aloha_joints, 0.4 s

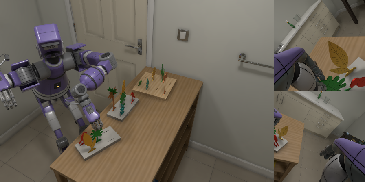R joints 159 78 -70 115 -81 108 -141, 378 -327 357, 0 0 -100, 100 0 0, 96, tips 15 -12 123, 21 106 124, 4 106 125, -13 107 122. L joints 137 13 -102 88 64 -77 71, 611 -20 139, 8 16 -98, -99 10 -6, 6, tips 15 -35 125, 21 -56 126, 4 -56 125, -13 -56 122. Torso joints 362. Base. Camera 1410 -376 1042, -62 50 -61, 63 78 0
[2.399, 0.234, -1.779, 1.537, 1.123, -1.337, 1.245, 0.06, 0.015, -0.035, 0.125, 0.021, -0.056, 0.126, 0.004, -0.056, 0.125, -0.013, -0.056, 0.122, 2.769, 1.356, -1.226, 2.015, -1.413, 1.886, -2.457, 1.00, 0.015, -0.012, 0.123, 0.021, 0.106, 0.124, 0.004, 0.106, 0.125, -0.013, 0.107, 0.122, 0.362, 0.000, 0.000, 0.000]

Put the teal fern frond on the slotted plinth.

[2.494, 0.401, -1.760, 1.689, 1.187, -1.411, 1.240, 0.22, 0.015, -0.029, 0.124, 0.021, -0.065, 0.126, 0.004, -0.064, 0.125, -0.013, -0.064, 0.122, 2.768, 1.357, -1.227, 2.016, -1.414, 1.885, -2.457, 1.00, 0.015, -0.012, 0.123, 0.021, 0.106, 0.124, 0.004, 0.106, 0.125, -0.013, 0.107, 0.122, 0.362, 0.000, 0.000, 0.000]
